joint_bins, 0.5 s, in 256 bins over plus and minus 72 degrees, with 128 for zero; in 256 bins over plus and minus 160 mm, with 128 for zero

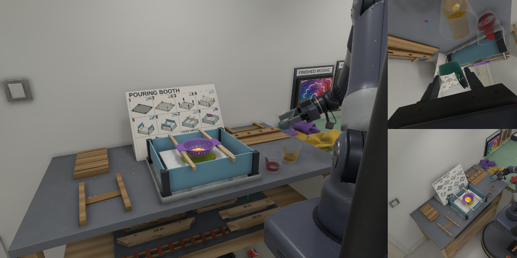R joints 43 38 97 63 76 41, 476 -123 156, 49 72 -48, -85 52 -9, 58. Torso joints 499. Base. Camera -238 467 443, 90 -28 -34, -31 -95 -4

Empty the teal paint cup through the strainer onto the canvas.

105 119 135 128 116 131 128 128 128 128 128
